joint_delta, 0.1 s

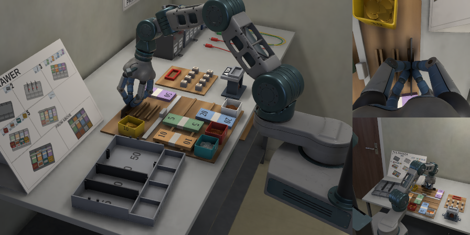R joints -13 16 44 79 -20 50 43, 717 89 41, 12 21 -97, 87 -50 -1, 7, tips 0 -13 156, 14 0 156, 0 13 156, -18 0 157. Torso joints 538. Camera -261 1213 909, 49 -69 -53, -80 -60 4

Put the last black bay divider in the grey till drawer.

R500500500499499499500493t500506497i492500496m500491495r511500495
